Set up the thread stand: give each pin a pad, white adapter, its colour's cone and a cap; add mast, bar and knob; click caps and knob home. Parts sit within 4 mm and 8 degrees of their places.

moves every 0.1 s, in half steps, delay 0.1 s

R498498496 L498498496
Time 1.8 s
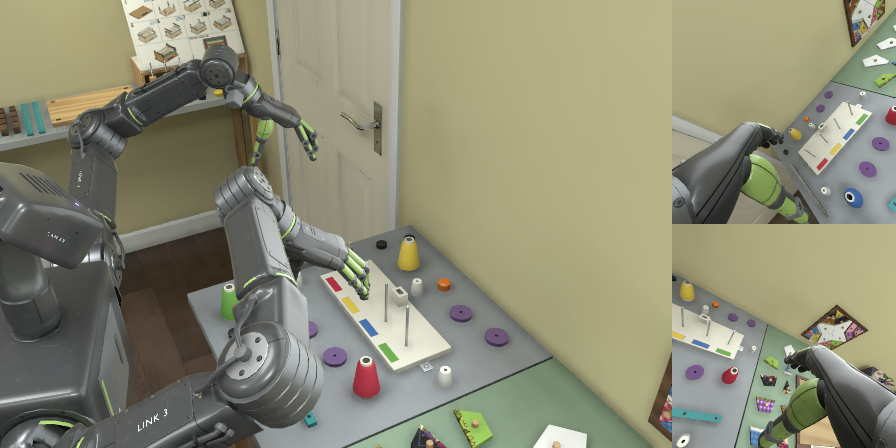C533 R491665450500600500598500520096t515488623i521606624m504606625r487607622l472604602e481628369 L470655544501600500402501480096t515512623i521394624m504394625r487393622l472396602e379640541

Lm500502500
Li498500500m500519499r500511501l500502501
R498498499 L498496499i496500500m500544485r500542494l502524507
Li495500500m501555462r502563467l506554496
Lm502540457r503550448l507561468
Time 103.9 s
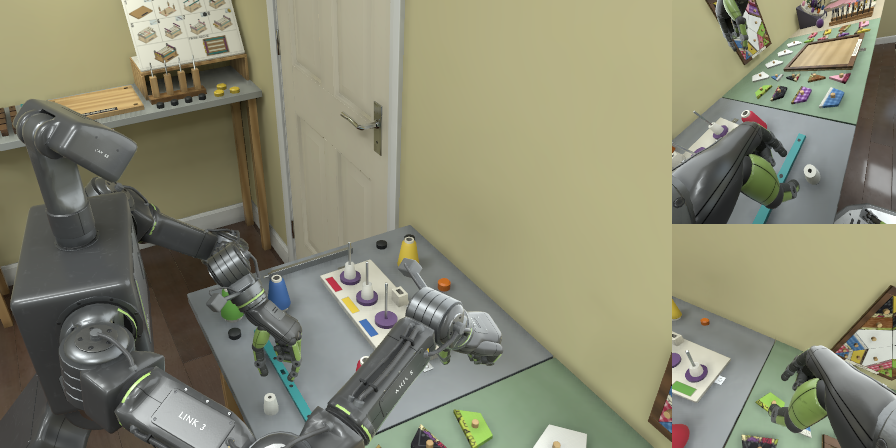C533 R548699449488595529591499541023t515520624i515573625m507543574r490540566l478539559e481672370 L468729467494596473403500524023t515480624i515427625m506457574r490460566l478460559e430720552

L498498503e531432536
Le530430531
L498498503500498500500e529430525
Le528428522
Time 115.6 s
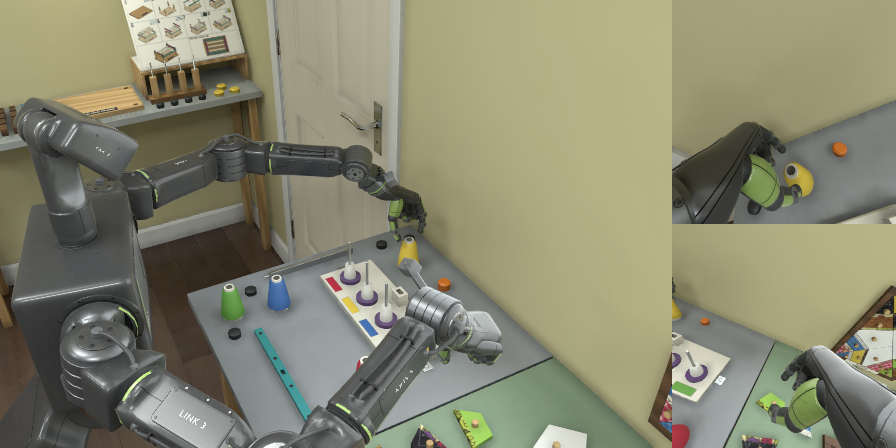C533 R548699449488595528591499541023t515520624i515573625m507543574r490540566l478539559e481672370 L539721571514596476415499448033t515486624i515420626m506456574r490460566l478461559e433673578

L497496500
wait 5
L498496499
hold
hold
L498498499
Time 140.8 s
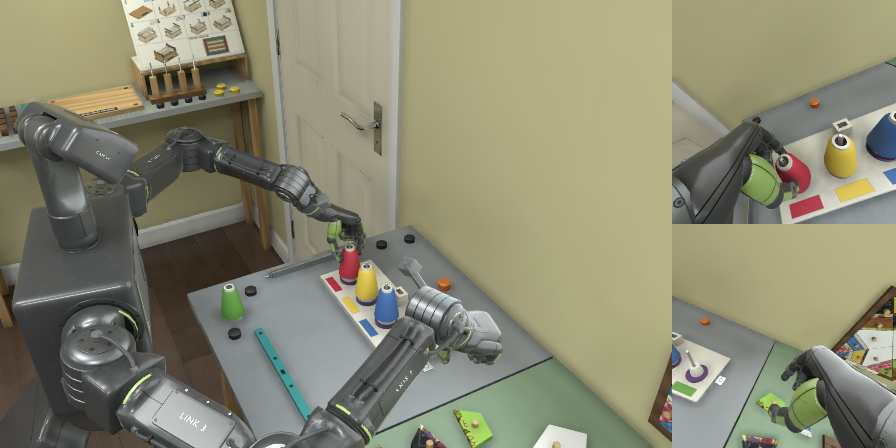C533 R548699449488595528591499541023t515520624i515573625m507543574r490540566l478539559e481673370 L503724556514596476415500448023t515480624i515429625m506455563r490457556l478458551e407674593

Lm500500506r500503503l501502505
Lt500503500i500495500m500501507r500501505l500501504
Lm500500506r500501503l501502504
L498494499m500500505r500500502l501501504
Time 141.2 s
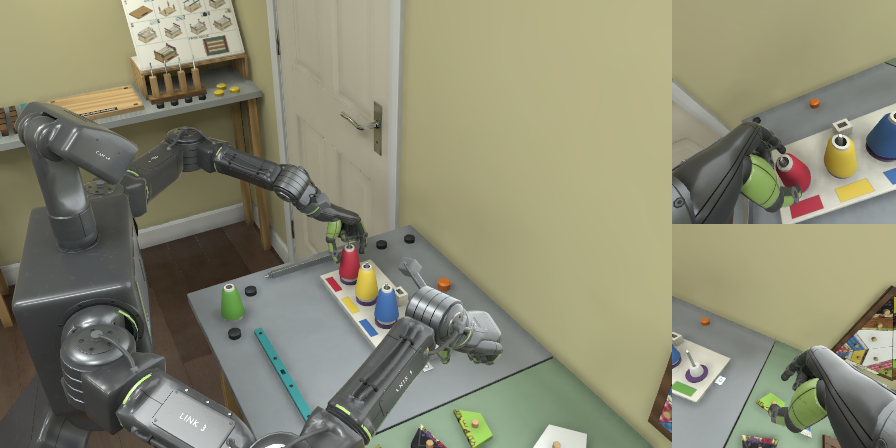C533 R548699449488595528591499541023t515520624i515573625m507543574r490540566l478539559e481673370 L503724556514596476415500448033t515486624i515420625m506456570r490459560l478460555e407674593

L498484499r500499504l501501504
L498468499m500500502r500499504
L498450499r500500502
L485442494498508499500m500500501r500501501l500500501
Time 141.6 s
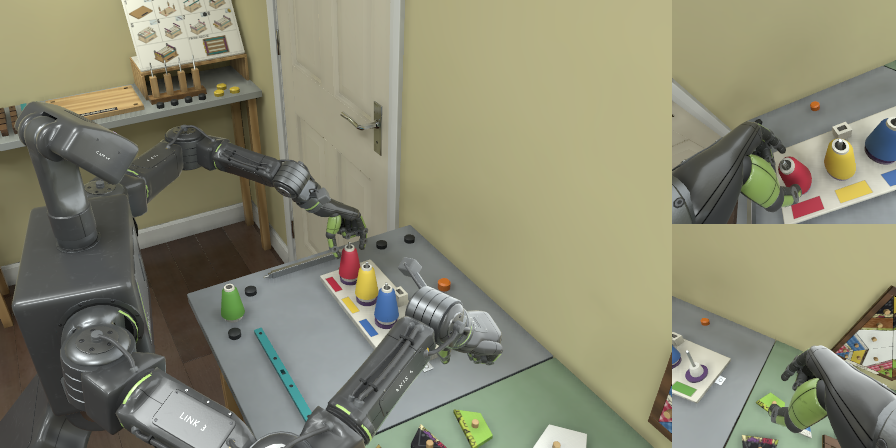C533 R548699449488595528591499541023t515520624i515573625m507543574r490540566l478539559e481673370 L503720556514596476415500448033t515486624i515420625m506456574r490458564l479461559e407673593

Re500500500 L460444484495520497500r500501501e459478513
L436460476492530494500e437482516
L420478470491536496500r500501501
L416492467490538497500
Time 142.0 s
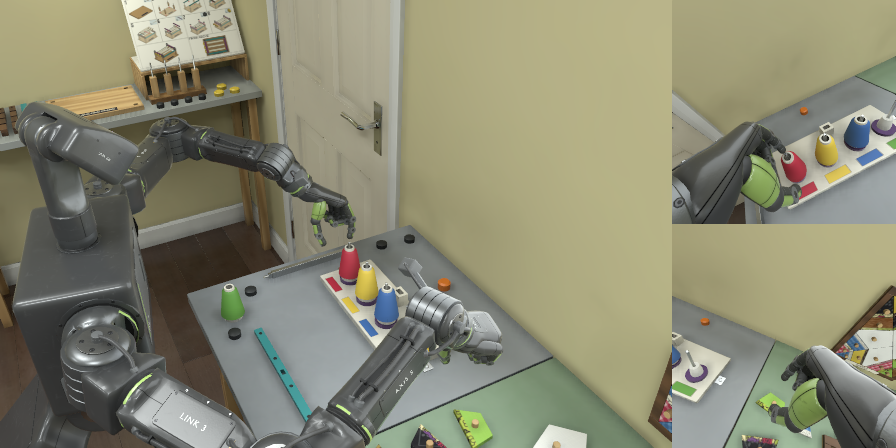C533 R548699449488595529591499541023t515520624i515573625m507543574r490540566l478539559e481673370 L493710552513595471407501462033t515486624i515420625m506456574r490459565l479461560e399669595

L415500464490536497500r500500501
L415500464490536497500
L414500466488536499500
L416500467490536500500
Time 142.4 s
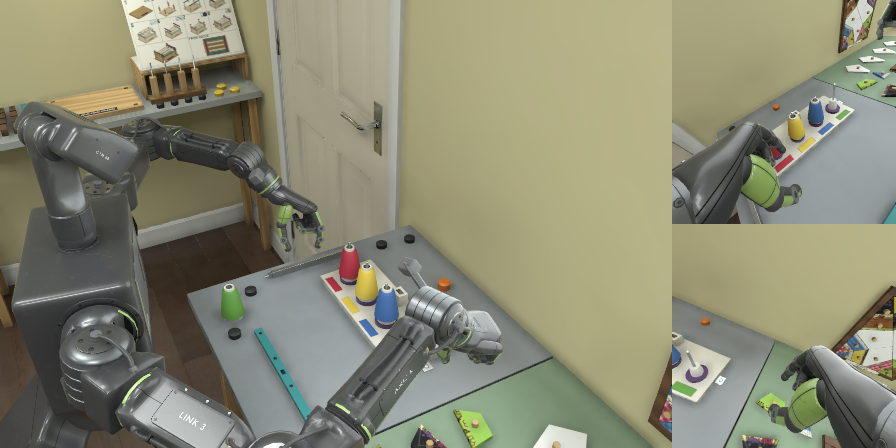C533 R548699449488595528591499541023t515520624i515573625m507543574r490540566l478539559e481673370 L475710544505592462401501488033t515486624i515420625m506456574r490460566l479461560e382669597

L417500465490538500500
L417500465490538500500
L418500464489536502500
L418506464489536502500
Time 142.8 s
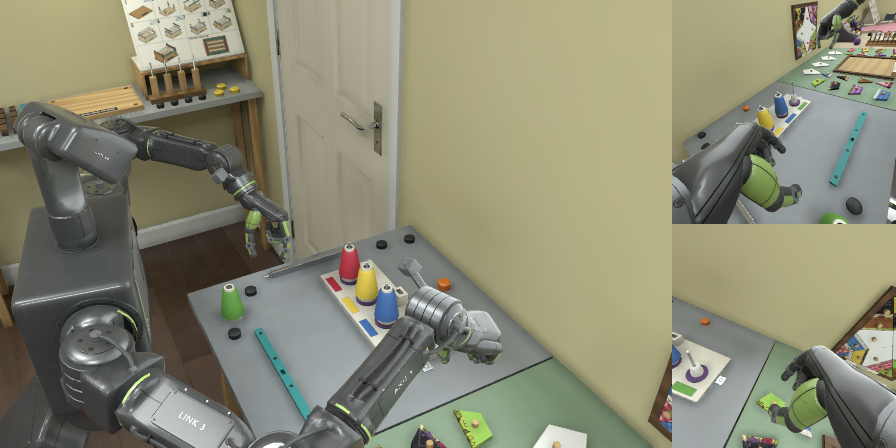C533 R547699449488595528591499541023t515520624i515573625m507543574r490540566l478539559e481673370 L457710537494589456401501516033t515486624i515420625m506456574r490460566l479461560e368668596

L418514467490538503500
L429526472490534503500
L449538479492530504500
L470540486495522504500
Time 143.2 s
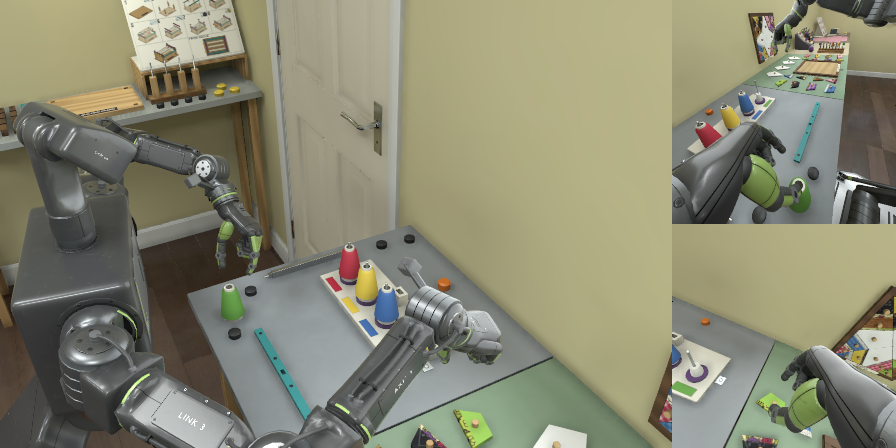C533 R547699449488595528591499541023t515520624i515573625m507543574r490540566l478539559e481673370 L440715530480586453408501540033t515486624i515420625m506456574r490460566l479461560e359667593

L487532494497512500500
L495520497
L497508498
hold
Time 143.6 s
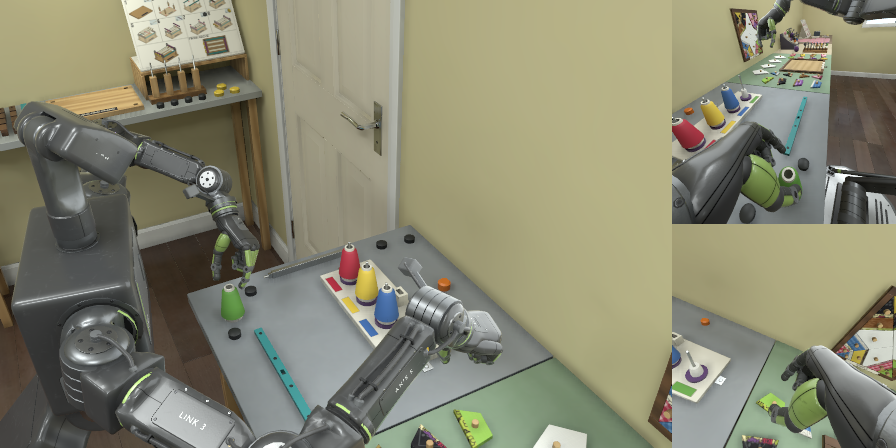C533 R548699449488595528591499541023t515520624i515573625m507543574r490540566l478539559e481673370 L437721529475585453412501547033t515486624i515420625m506456574r490460566l479461560e360668594

hold
hold
L500498500
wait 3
L496512502
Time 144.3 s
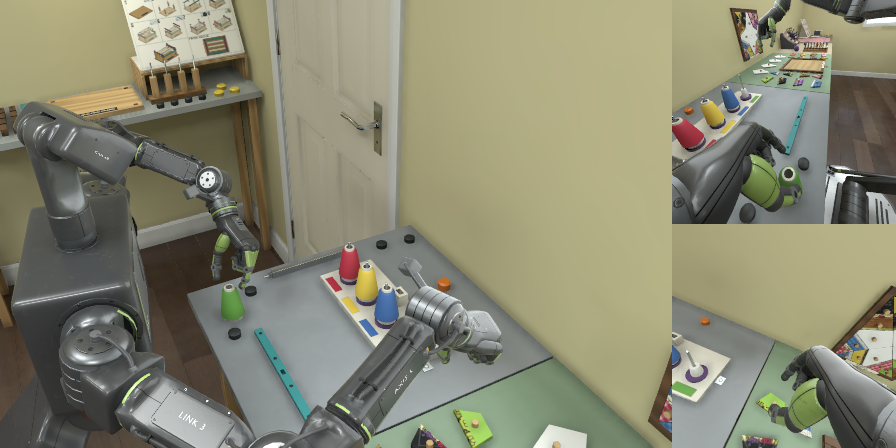C533 R548699449488595528591499541023t515520624i515573625m507543574r490540566l478539559e481673370 L437721529476585453412501547033t515486624i515420625m506456574r490460566l479461560e360668594

L495524504
L496532502
L497534498
L497528498
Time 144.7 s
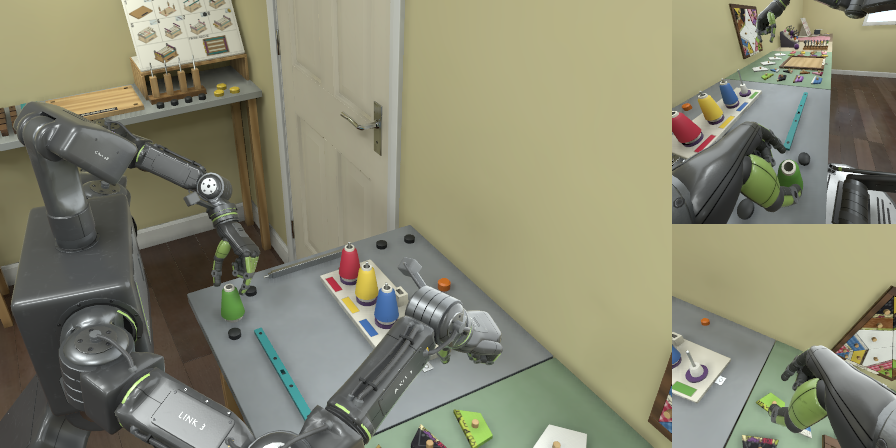C533 R548699449488595528591499541023t515520624i515573625m507543574r490540566l478539559e481673370 L437727530475585453412501547033t515486624i515420625m506456574r490460566l479461560e361668594

L498520499502500501500
L498512499
hold
hold
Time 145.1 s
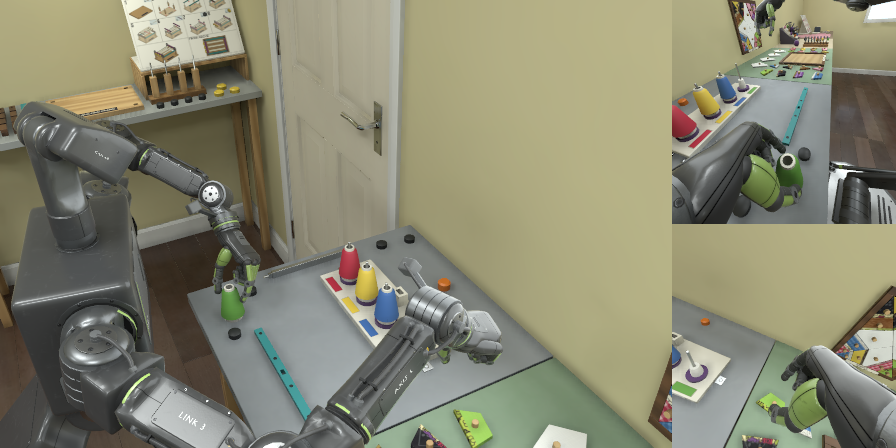C533 R548699449488595528591499541023t515520624i515573625m507543574r490540566l478539559e481673370 L437731529475585453412500547033t515486624i515420625m506456574r490460566l479461560e362669594

hold
Lt500488500i500512500
L498496499
L498484499t500489500i500512500
L502470497t500501500i500502500
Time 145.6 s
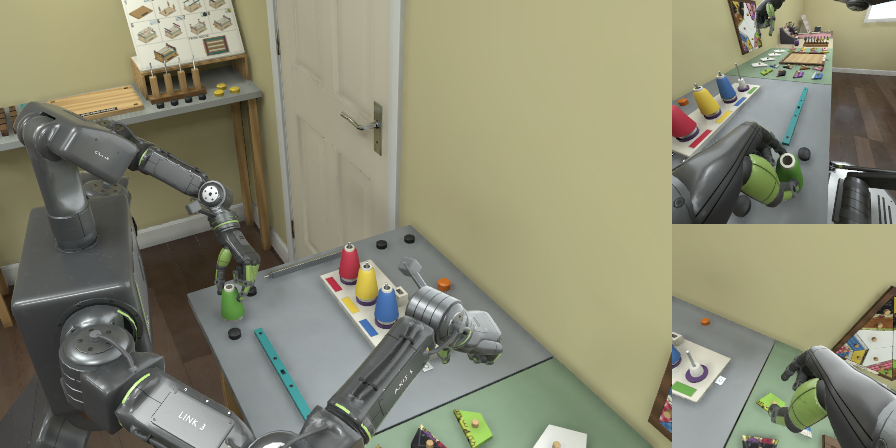C533 R548699449488595528591499541023t515520624i515573625m507543574r490540566l478539559e481673370 L437731529475585454412500547021t515478624i515428626m506456574r490460566l479461560e362669594

L524456490500494500500t501497499i501506498m500500499r500500499l500500499
L549450483500490500500t501492498i501510497m500500497r500500497l501500497
L571454477500488500500t501488498i501510498
L584460471500486500500i501509498m500500497r500500497l501499497e584508513
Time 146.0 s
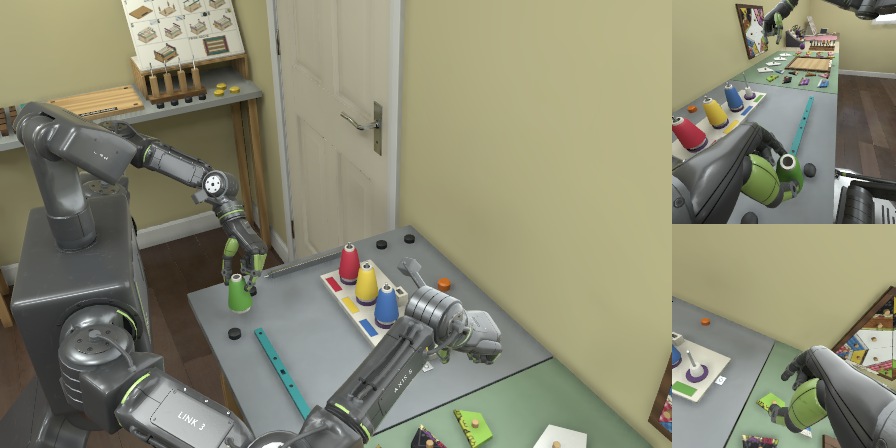C533 R547699449488595528591499541023t515520624i515573625m507543574r490540566l478539559e481673370 L444722527477585452410500543020t515479624i515430625m506456572r490460564l479461558e365669595

L591466469500486500500t501488498i501511498m500500497r500500497l501500497e593502510
L592468470500484500500m500500497r500500497l500500498e596498502
L591470469500484500500m500500497r500500497l500500498
L591468469500484500500
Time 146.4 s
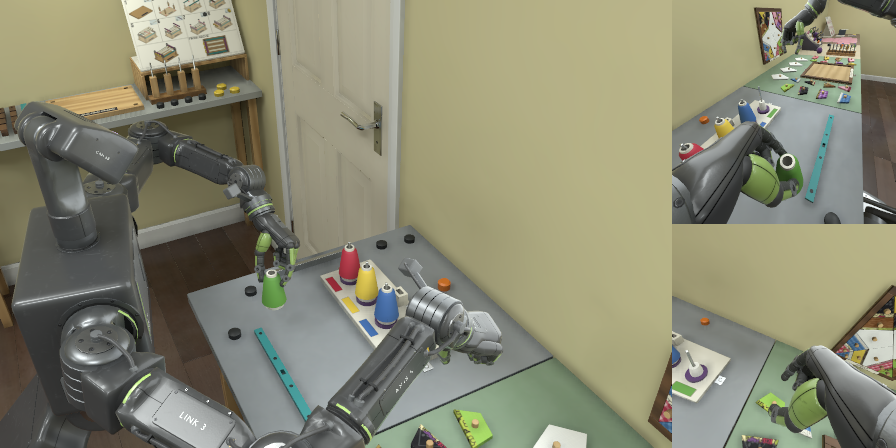C533 R548699449488595528591500541023t515520624i515573625m507543574r490540566l478539559e481673370 L465715521482585450405499533020t515478624i515430625m506456569r490460561l479461555e385671597

L591468469500486500500m500500497r500499497l500499498
L591468472501486498500
L591468472501484498500m500500497l500499498
L591468469500484497500m500499497r499499498e582482470
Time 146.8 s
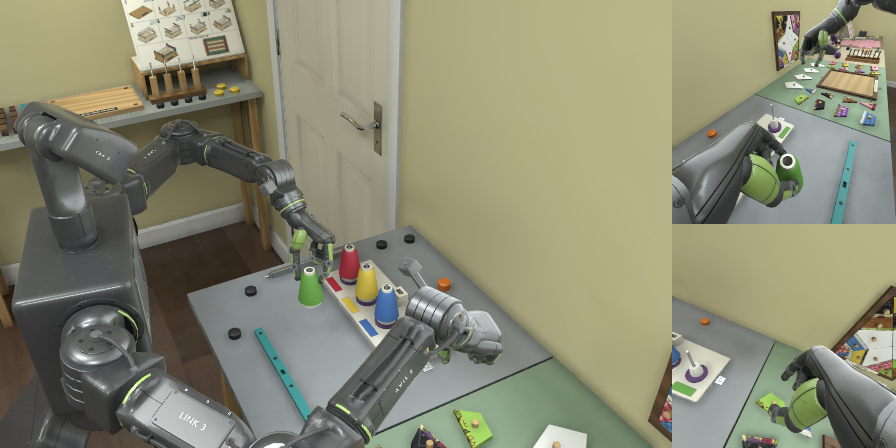C533 R548699449488595528591499541023t515520624i515573625m507543574r490540566l478539559e481673370 L485708514487585449403499522020t515478624i515430625m506456565r491459558l479460553e405669594

L591468469500484497500e580478463
L591468472501484498500e579476458
L590470470500484500500r500498499l500499499
L591468472500484500500
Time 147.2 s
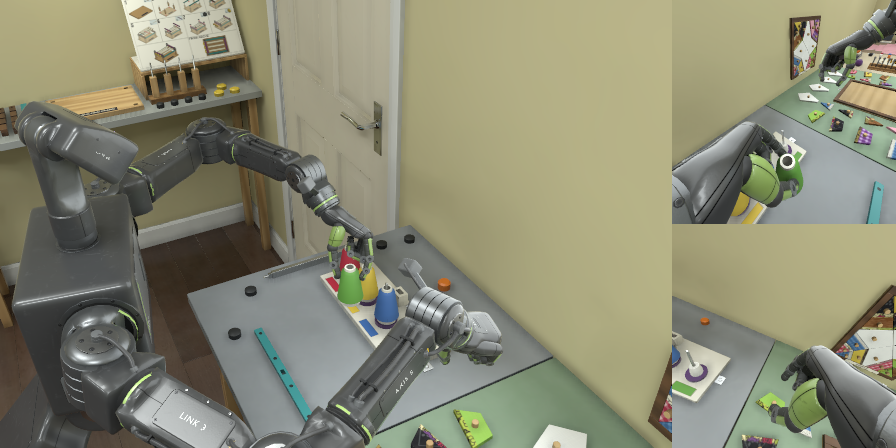C533 R548699449488595528591499541023t515520624i515573625m507543574r490540566l478539559e481673370 L506702507494585447401500511020t515478624i515430625m506455563r490458556l478459551e422665586

L590470470501486498500
L586472473501486498500
L571480477500488497500
L550490484500490497500
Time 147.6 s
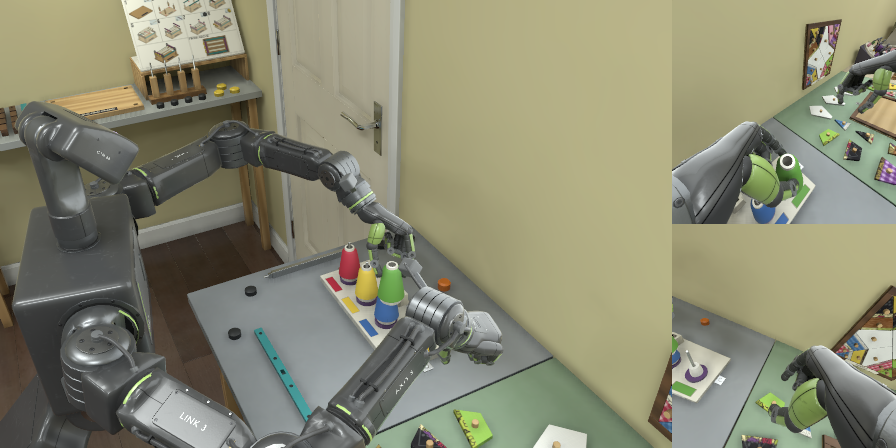C533 R548699449488595528591499541023t515520624i515573625m507543574r490540566l478539559e481673370 L525696500499585447400499501020t515478624i515430625m506455563r490457556l478458551e438662574

L530504492
L514512498
hold
hold
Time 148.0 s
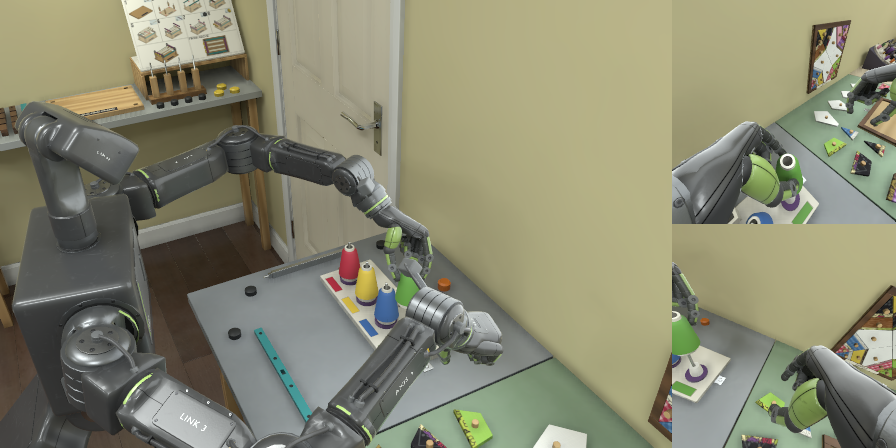C533 R548699449488595529591499541023t515520624i515573625m507543574r490540566l478539559e481673370 L532697498501585447400500498020t515478624i515430625m506455563r490457556l478458551e443662569

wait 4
L496498502
hold
L496498502
L496498502
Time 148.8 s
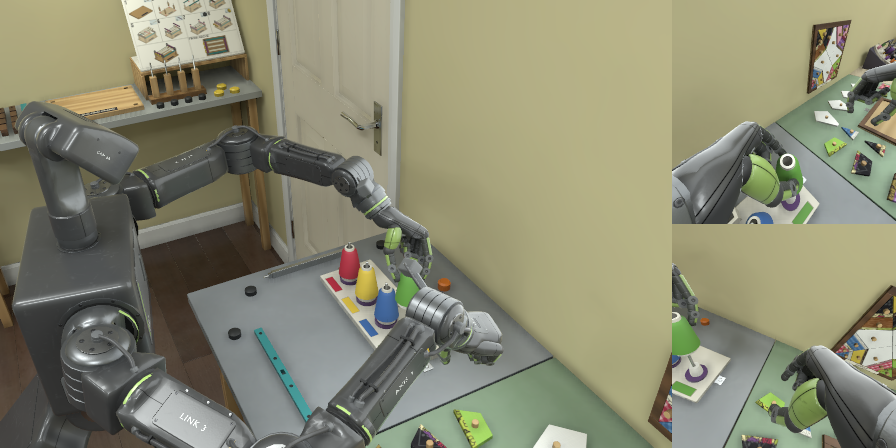C533 R548699449488595529591499541023t515520624i515573625m507543574r490540566l478539559e481673370 L532697499501585447400500498020t515478624i515430625m506455563r490457556l478458551e443663569

hold
hold
L497508500e501500498
L498522499e501504498
L498536499
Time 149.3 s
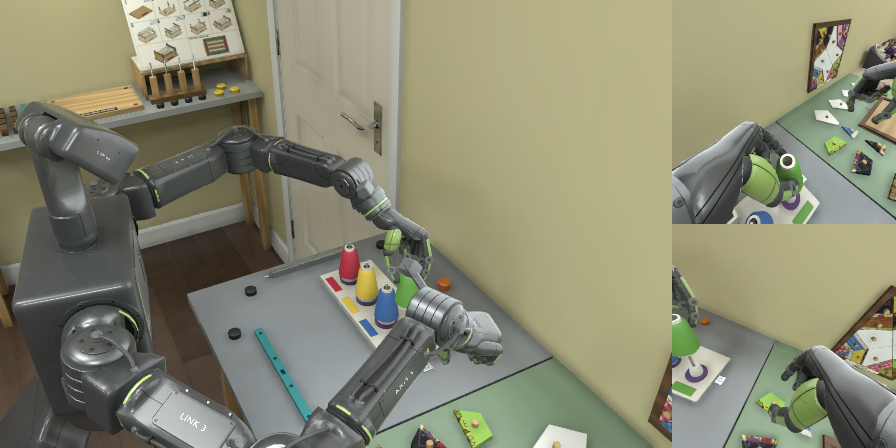C533 R548699449488595529591499541023t515520624i515573625m507543574r490540566l478539559e481673370 L531699499501585447400500498020t515478624i515430625m506455563r490457556l478458551e443663569

L497548500
L497554500
L498554503
L497554500500498500500
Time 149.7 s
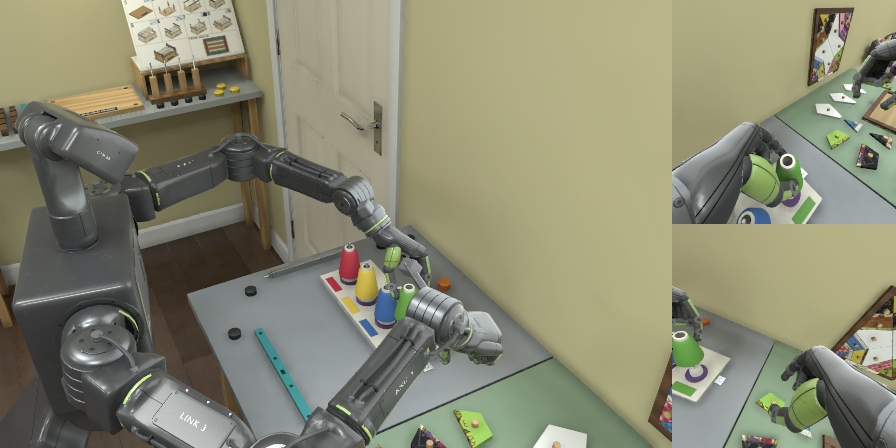C533 R548699449488595529591499541023t515520624i515573625m507543574r490540566l478539559e481673370 L532710498501585447400500498020t515478624i515430625m506455563r490457556l478458551e443667569

L497554500
L497546500
L499536502e503514495
L497524500
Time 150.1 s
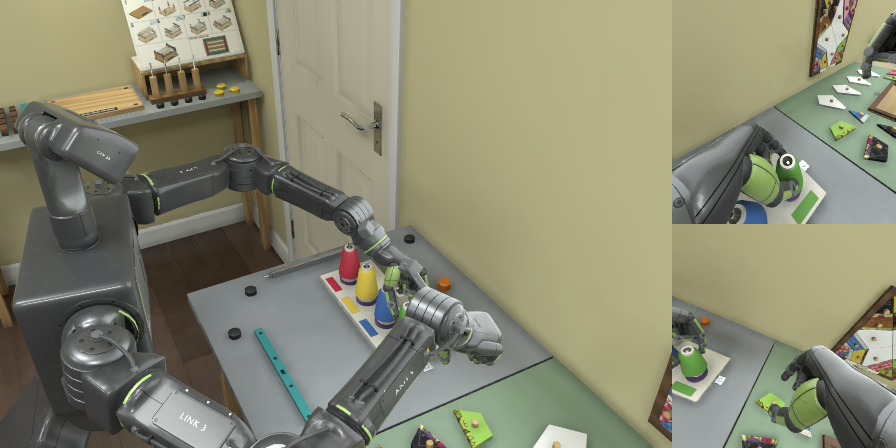C533 R548699449488595529591499541023t515520624i515573625m507543574r490540566l478539559e481673370 L532721498501585447400500497020t515478624i515430625m506455563r490457556l478458551e443673568

L496516502
hold
hold
hold
L499502502t500491498i501509498
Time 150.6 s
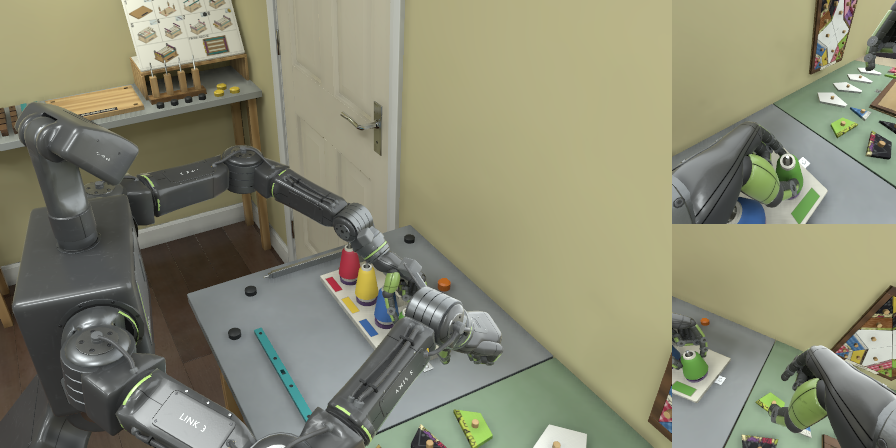C533 R548699449488595529591499541023t515520624i515573625m507543574r490540566l478539559e481673370 L532724498502585447400500497020t515478624i515430625m506455563r490457556l478458551e443674568

Lt500497500i500503500
Lt500501500i500499500
Lt500503500i500497500
Lt500505500i500495500
Lt499508500i500490500m500501505r500502504l500501504
Lt499505500i500493500m500501506l500501503
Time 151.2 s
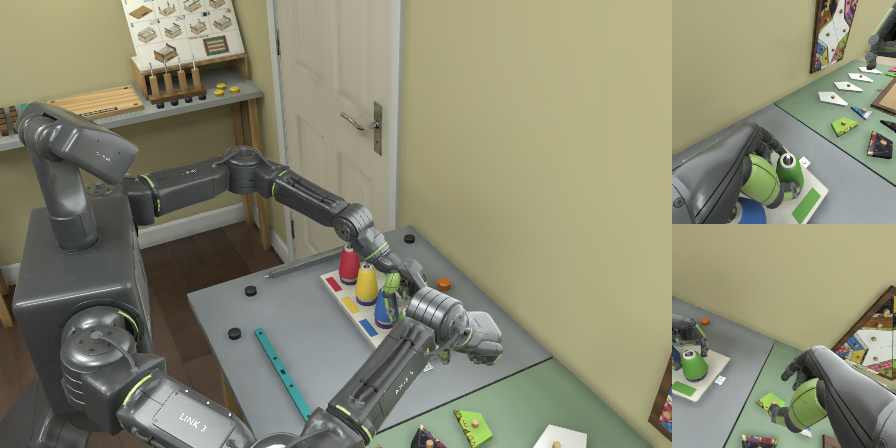C533 R548699449488595529591499541023t515520624i515573625m507543574r490540566l478539559e481673370 L532725499501585447400500497025t516481624i515427625m506455563r490457556l478458551e443675568

L496496499m500500506r500502507l501502505
Lm500500506r500500504l500500503
Lm500500505r500500504l500500503
L499496502r500500502l500500503
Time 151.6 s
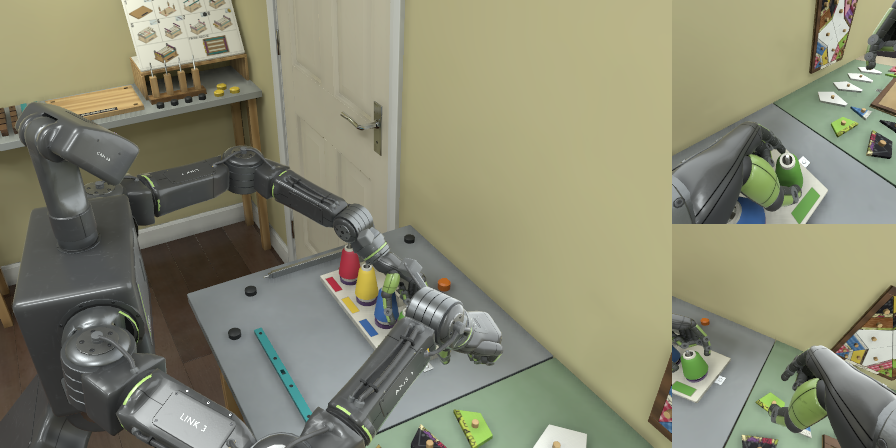C533 R548699449488595529591499541023t515520624i515573625m507543574r490540566l478539559e481673370 L532725498502585447400500497033t515486624i515420625m506456570r490459562l478460556e443675568

L497486500m500500502r500500502l500500502
L496472499r500500502
L497452500l501500501
L497438505r500501501
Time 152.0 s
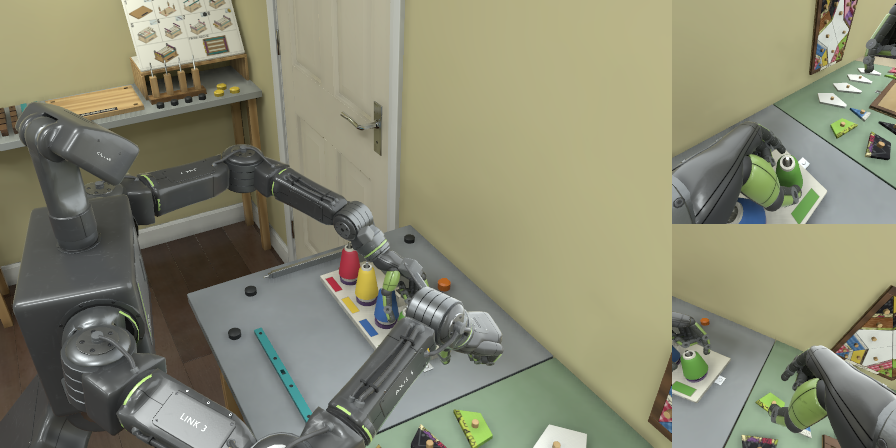C533 R548699449488595529591499541023t515520624i515573625m507543574r490540566l478539559e481673370 L531722498501585447400500497033t515487624i515420625m506456574r490459565l478460558e443673568

L493428527506494499500
L492430553512488501500l500501501e481448521
L491460582513484502500
L488500600513484502500
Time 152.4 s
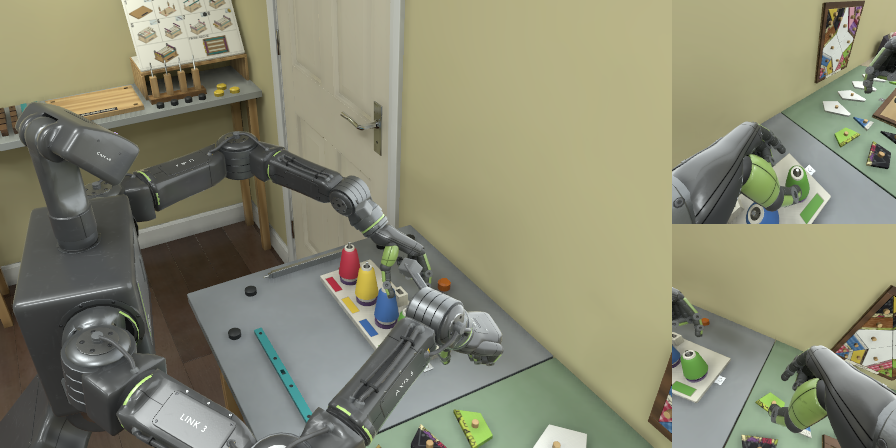C533 R548699449488595529591499541023t515520624i515573625m507543574r490540566l478539559e481673370 L531708504504587451400500492033t515487624i515420625m506456574r490460566l479460559e441665571

L487526608510484503500
L487534608510484503500
L488534604513484502500e469506527
L489532602513484502500e472502522
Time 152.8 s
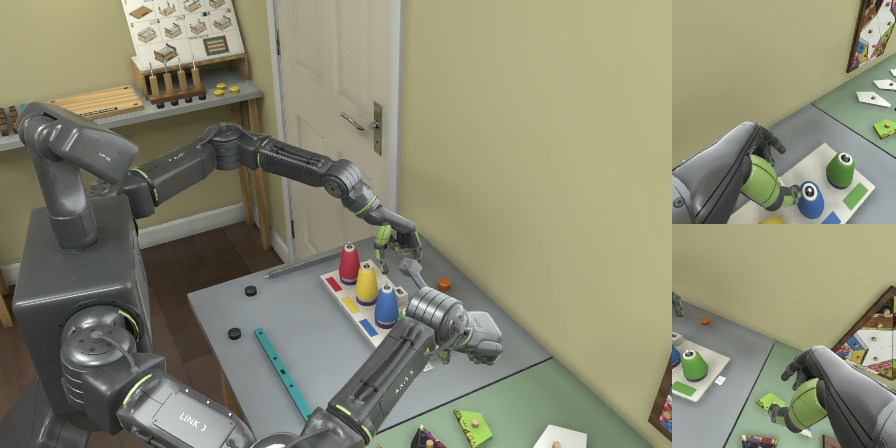C533 R548699449488595529591499541023t515520624i515573625m507543574r490540566l478539559e481673370 L529712527508591459402500480033t515487624i515420625m506456574r490460566l478461560e433665579

L488534604512484504500e477502518
L488536604514484505500
L489530605514484505500
L489534605512484504500
